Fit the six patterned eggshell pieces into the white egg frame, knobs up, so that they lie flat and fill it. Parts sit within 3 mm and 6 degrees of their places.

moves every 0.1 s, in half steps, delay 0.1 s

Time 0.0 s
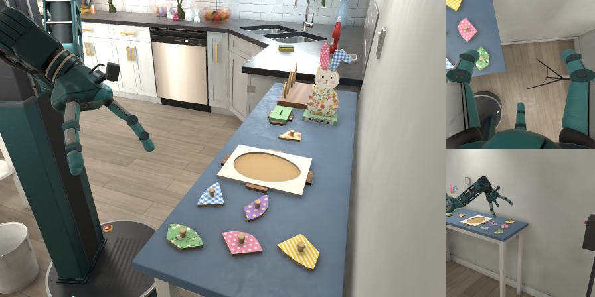C530 R447571368530582451415500448148t500416653i573542653m427542653e403558441

hold
B503500495
B511500483
B521499467
R504502499 B530499452
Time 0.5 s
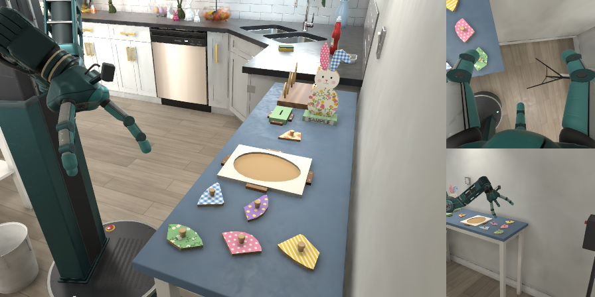C530 R445570365529582450413501451148t500416653i573542653m427542653e404558441

B537498442
R505502496 B542498434
B544497431
B543497433
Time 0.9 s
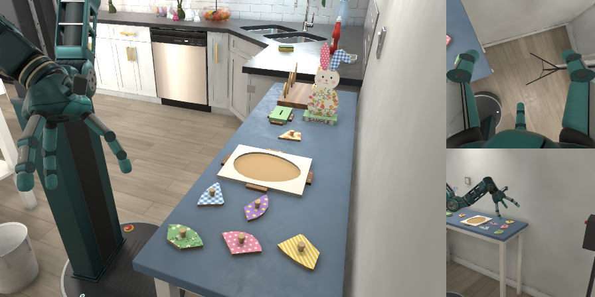C530 R438571352519582446406500467148t500416653i573542653m427542653e410558434

B538498441
B531498453
B522499465
B512499482
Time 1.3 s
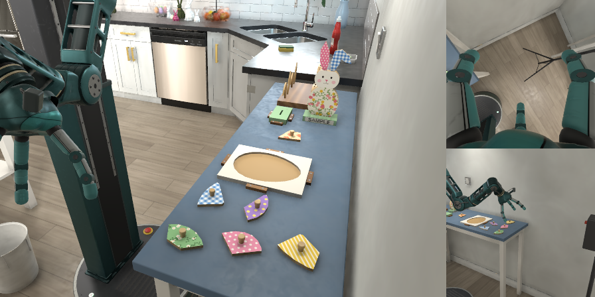C530 R428571340509582444401500484148t500416653i573542653m427542653e415558426

R498498504
hold
hold
hold
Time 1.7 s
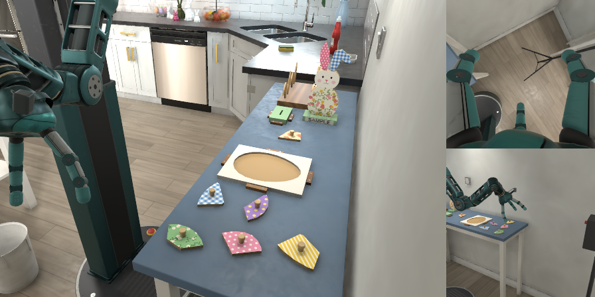C530 R427571339508582443401500486148t500416653i573542653m427542653e416558425

hold
R512506504t500503500i498499500m502499500 B500500500
R522514512500498500500t500508500i493496500m507496500
R536522524498490501500t500512500i490494500m510494500
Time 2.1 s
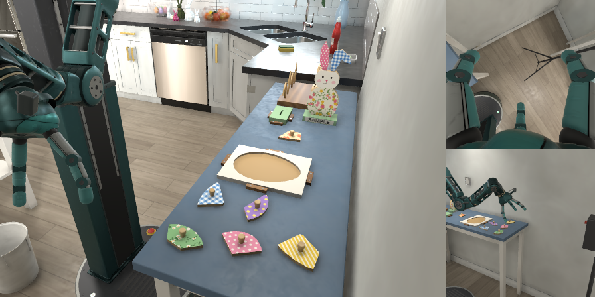C530 R429572340509582444401500485148t500418653i571541653m429541653e417559425

R551530533496482505500t500510500i490494500m510495500
R567540542496468508500t500508500i491495500m509495500
R577548547494458509500t500505500i491495500m509495500
R581550549491454508500t500505500i491495500m509495500
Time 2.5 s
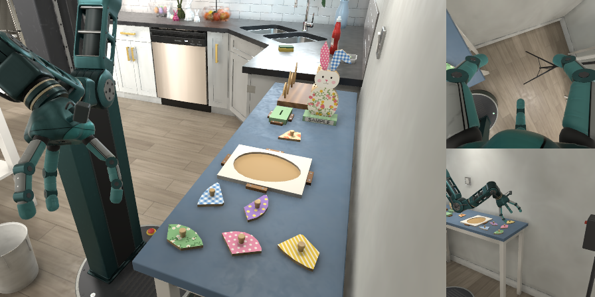C530 R441579348515581443405495468121t500431653i559534653m441534653e421563431

R581550549491452508500t500506500i491495500m509495500
R581550549491452508500t500507500i491495500m509495500
R580550550490450507500t500508500i490494500m510494500
R580548550490450507500t500508500i490494500m510494500
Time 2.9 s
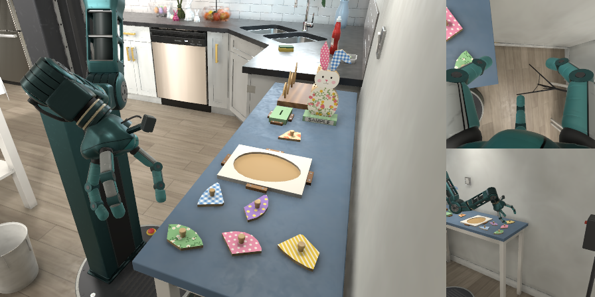C530 R460590359530578445423486437099t500438653i548528653m452528653e427567439

R581550549490452507500t500508500i490494500m510494500
R582550546489450505500t500508500i490494500m510494500
R580550547489450505500t500508500i489494500m511494500
R580550547488450503500t500510500i489494500m511494500
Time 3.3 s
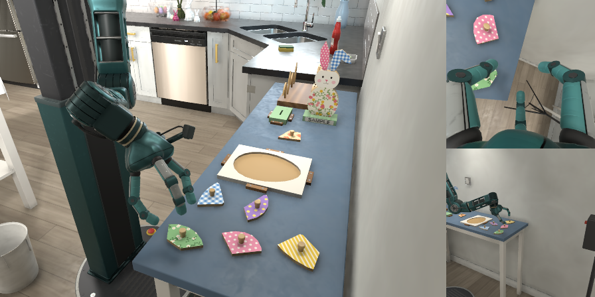C530 R478601369546576453453476415074t500448653i536521653m463521653e431569444

R578550544488450503500t500512500i489494500m511494500
R569544538489454502500t500512500i489493500m511493500
R556536530491464501500t500513500i489494500m511494500
R540526516496478501500t500513499i494497499m506497499
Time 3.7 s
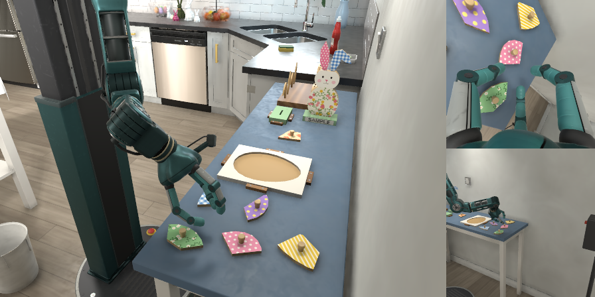C530 R494611379558573465485467407045t500462653i524514653m476514653e436569445

R524518508498490501500t500513499i496498499m504498499
R511508502500496500500t500503499i495497498m505497498
R503502501t500510496i483490492m517490492
Rt500503500i499500500m501500500
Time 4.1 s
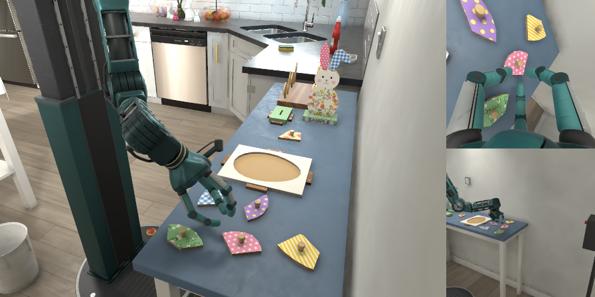C530 R499615380561573468492466406026t500474652i517510652m483510652e439568443

Rt500502501i504502502
R500500500t500500502
R503506498t500504499i496498498m504498498
R511514495t500514494i482489490m518490490
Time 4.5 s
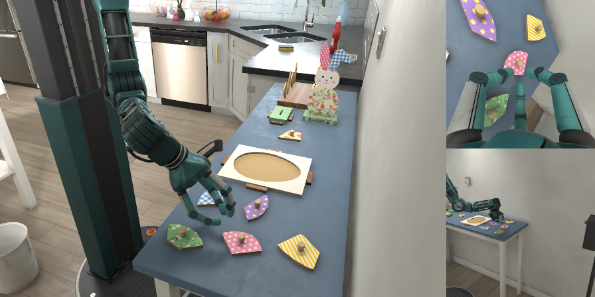C530 R499615380561573468492466406023t500478652i517510652m484509652e439568443

R520524491t500501500i499499500m501499500
R527534487499500498500i508504504m492504504
R529538485t500493504i511506505
R529534485
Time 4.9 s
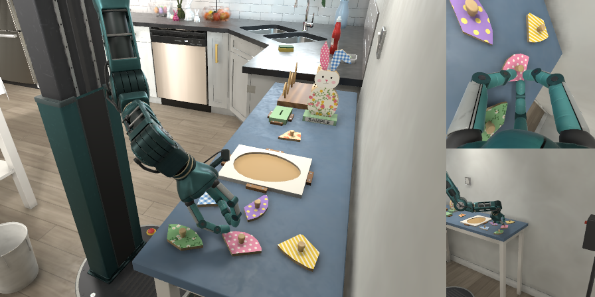C530 R504621378561572468492466406017t500481651i514508651m486508651e441566440

R522526490
R516518494t500503500i498499500m502499500
R508508497t500505500i496497500m505497500
R503504498t500505500
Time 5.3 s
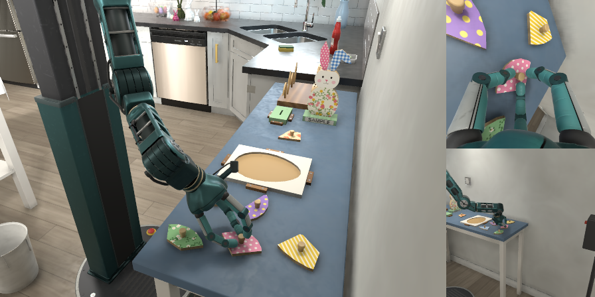C530 R509626376561572468492466406021t500482652i517510653m483510653e444564436

Rt500505500i496497500m505497500
Rt500505500i495497500m505497500
Rt500501500i499499499m501499499
Rt500511494i485491491m515491490
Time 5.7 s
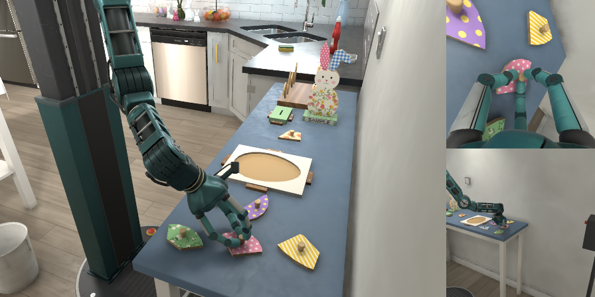C530 R509626376561572468492466406012t500486653i513508653m487507654e445563435

Rt500522486i472484478m528484478
Rt500529479i465480468m536479467
R500500500t500523484i469482472m529483475
R501492502t500520486i467481470m530483474
